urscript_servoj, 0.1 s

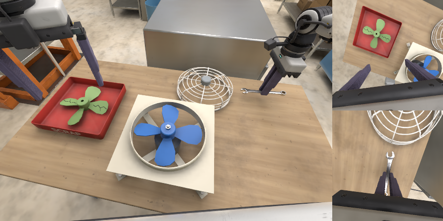R joints 98 51 -114 66 -77 77 -67, 547 -425 53, -1 0 -100, 98 -18 -1, 12. L joints 106 47 -84 106 106 -103 -103, 421 206 237, 0 0 -100, 26 -97 0, 128. Torso joints 331. Base. Head -4 53. Camera 144 -5 491, 60 -4 -80, -7 -100 0
servoj([1.7178, 0.8832, -1.9914, 1.1463, -1.3509, 1.3434, -1.1769]) # right
rq_move(230) # right
servoj([1.8574, 0.8190, -1.4744, 1.8579, 1.8477, -1.8009, -1.7965]) # left
rq_move(1) # left
set_torso([0.331])
set_base([0.000, 0.000, 0.0000])
set_head([-0.0673, 0.9270])

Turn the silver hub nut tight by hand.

servoj([1.6940, 0.8813, -1.9923, 1.1423, -1.3535, 1.3184, -1.1782]) # right
rq_move(255) # right
set_head([-0.0661, 0.9267])
